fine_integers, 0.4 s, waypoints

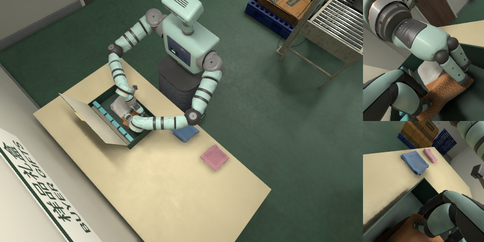R 482 48 85, 0 -7 -100, -1 100 -7, 5, tips 13 30 104, 18 47 104, 3 48 104. L 559 48 85, 0 -7 -100, -1 100 -7, 4, tips 12 -33 103, 14 -49 105, 3 -50 105. Base. Camera 771 563 1257, -34 -23 -91, -69 72 7
48173,4815,8541,173,-31370,1142,489,1331,3032,10403,1780,4715,10433,346,4846,10442,55853,4819,8484,-89,31382,-1178,389,1184,-3305,10312,1361,-4936,10471,323,-4972,10453,0,0,0

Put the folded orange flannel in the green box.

48204,6446,6520,165,-31390,1038,0,1624,5644,9156,1686,3144,9705,350,4118,10102,55833,6566,6507,-77,31383,-1110,0,1583,-5702,9114,1713,-3328,9759,391,-4234,10130,1,38,1
